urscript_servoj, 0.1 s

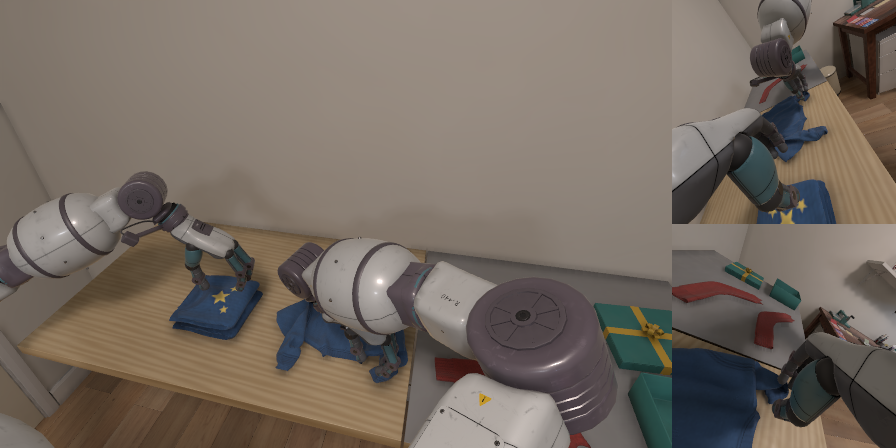R joints 148 23 -118 100 -84 107 -16, 720 -128 54, 0 -7 -100, -8 -99 7, 28, tips 21 34 154, 30 82 155, 6 82 154. L joints 114 61 -60 108 102 -74 -18, 704 228 163, 0 0 -100, -43 90 0, 60, tips 22 -18 153, 30 -98 154, 6 -98 155. Torso joints 270. Camera 226 -302 752, 75 37 -56, 42 -91 -4
servoj([2.5794, 0.4025, -2.0665, 1.7522, -1.4734, 1.8741, -0.2775]) # right
rq_move(196) # right
set_thumb([0.021, 0.034, 0.154]) # right
set_index([0.030, 0.082, 0.155]) # right
set_middle([0.006, 0.082, 0.154]) # right
servoj([1.9916, 1.0662, -1.0538, 1.8925, 1.7746, -1.2951, -0.3203]) # left
rq_move(126) # left
set_thumb([0.022, -0.018, 0.153]) # left
set_index([0.030, -0.098, 0.154]) # left
set_middle([0.006, -0.098, 0.155]) # left
set_torso([0.270])

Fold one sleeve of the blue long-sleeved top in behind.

servoj([2.5774, 0.4007, -2.0662, 1.7553, -1.4778, 1.8718, -0.2821]) # right
set_thumb([0.022, 0.034, 0.154]) # right
set_middle([0.006, 0.083, 0.154]) # right
set_thumb([0.022, -0.017, 0.153]) # left
set_index([0.030, -0.099, 0.154]) # left
